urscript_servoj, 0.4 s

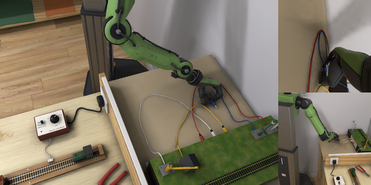R joints -18 37 84 -13 -17, 423 -470 4, 37 -63 -68, 86 51 1, 13, tips 17 27 106, 18 67 108, 6 44 74, -10 40 66. Torso joints 821. Base. Camera 76 -1001 841, 4 55 -83, 100 4 7
servoj([-0.3139, 0.6473, 1.4684, -0.2314, -0.3049])
rq_move(220)
set_thumb([0.017, 0.027, 0.106])
set_index([0.018, 0.067, 0.108])
set_middle([0.006, 0.044, 0.074])
set_ring([-0.010, 0.040, 0.066])
set_torso([0.821])
set_base([0.000, 0.000, 0.0000])

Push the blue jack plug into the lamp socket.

servoj([-0.3116, 0.6423, 1.4657, -0.2357, -0.3117])
rq_move(238)
set_thumb([0.017, 0.032, 0.106])
set_index([0.018, 0.062, 0.108])
set_base([0.000, 0.000, 0.0001])
